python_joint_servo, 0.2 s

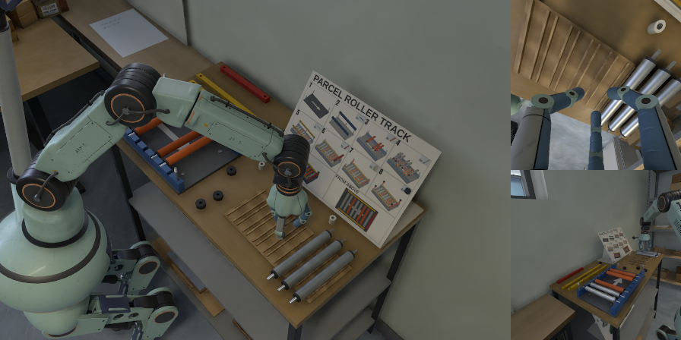R joints 34 28 79 8 64 38, 461 -303 84, 0 2 -100, 26 -97 -2, 40, tips 0 -28 147, 24 14 147, -24 14 147. Torso joints 138. Base. Camera 83 -930 1108, 28 60 -75, 90 -43 0
arm.servo_j([0.593, 0.487, 1.379, 0.140, 1.121, 0.666])
arm.gripper.move(0.040)
arm.move_thumb(0.000, -0.028, 0.147)
arm.move_index(0.024, 0.014, 0.147)
arm.move_middle(-0.024, 0.014, 0.147)
torso.move(0.138)
base.move(0.000, 0.000, 0.000)

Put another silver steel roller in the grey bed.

arm.servo_j([0.645, 0.614, 1.203, 0.141, 1.168, 0.622])
arm.move_thumb(0.000, -0.029, 0.147)
arm.move_middle(-0.024, 0.015, 0.146)
